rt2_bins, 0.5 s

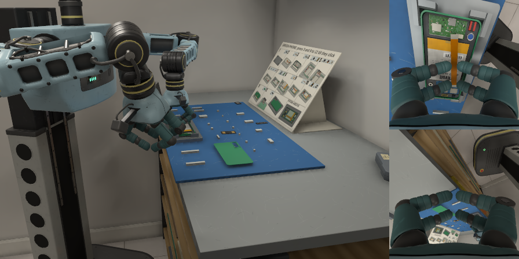R 418 -321 139, 7 33 -94, -98 19 0, 4, tips 19 -10 109, 19 10 109, -19 9 109, -19 -10 109. L 324 112 27, 0 0 -100, -83 -55 -1, 7, tips 19 12 109, 19 -11 109, -19 -11 109, -19 12 109. Base. Camera 651 -918 401, -23 91 -33, 97 24 -1

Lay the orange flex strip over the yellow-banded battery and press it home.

0 128 128 128 128 128 128 246 128 128 128 128 128 128 128 128 128 128 128 128 128 128 126 128 128 128 246 128 126 128 128 130 128 128 129 128 128 126 128 128 128 128
